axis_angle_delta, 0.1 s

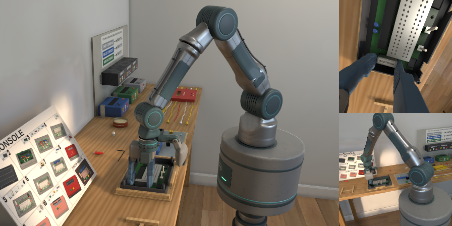R 517 186 26, 0 1 -100, -94 35 0, 47. Base. Camera 675 1180 660, -21 -91 -35, -98 21 4

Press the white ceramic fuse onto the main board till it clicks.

position: -0.1 -0.1 1.1; rotation: 0.61 0.56 0.56 0.1; gripper: 5.8
base: 0.0 0.0 0.0
